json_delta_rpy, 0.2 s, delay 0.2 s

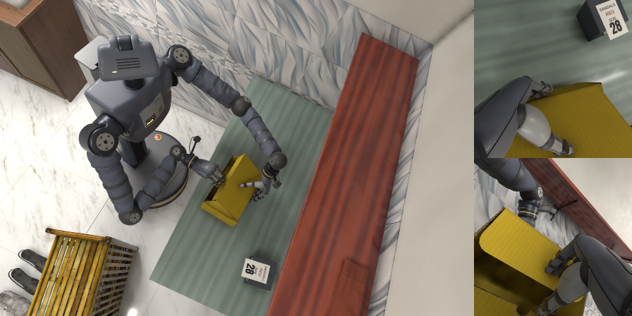R 496 -20 990, 83 5 -56, 56 3 83, 46, tips 7 -11 122, 20 48 125, 4 51 124, -13 50 122, -28 53 109. L 623 2 961, -53 -60 -60, -72 -5 69, 96, tips 16 10 123, 21 -105 125, 4 -106 125, -13 -107 122, -28 -104 102. Base. Camera 557 -409 2190, -5 39 -92, 82 54 18

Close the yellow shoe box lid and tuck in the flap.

{"right": {"position": {"x": -3.9, "y": -0.7, "z": -8.6}, "grip": 0.49}, "left": {"position": {"x": -2.6, "y": -0.2, "z": -2.2}, "rotation": {"roll": 0.6, "pitch": -3.6, "yaw": -0.1}}}
